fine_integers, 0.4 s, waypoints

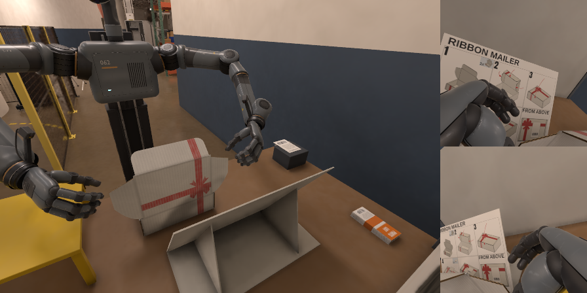R 659 -190 219, 3 87 -49, 100 -3 1, 47, tips 17 15 124, 26 78 125, 6 79 124, -15 79 121. L 680 209 220, -3 -87 -49, -100 3 1, 47, tips 17 -15 124, 26 -78 124, 6 -79 125, -15 -79 121. Base. Camera 1132 -127 563, -74 46 -50, 52 86 2
65918,-19024,21916,-16024,-15640,-9403,4677,1661,1522,12383,2639,7814,12469,560,7884,12441,-1543,7871,12113,68010,20913,22025,15472,-15907,8976,4681,1688,-1525,12356,2641,-7834,12450,560,-7877,12472,-1541,-7857,12108,0,0,0

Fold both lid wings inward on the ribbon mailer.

66009,-15657,19818,-16010,-15638,-9387,3287,1665,2234,12387,2611,7022,12470,560,7083,12440,-1516,7082,12117,67467,17634,19831,15421,-15948,8983,3333,1692,-2219,12361,2614,-7093,12452,560,-7074,12471,-1515,-7068,12112,-1,-2,-2
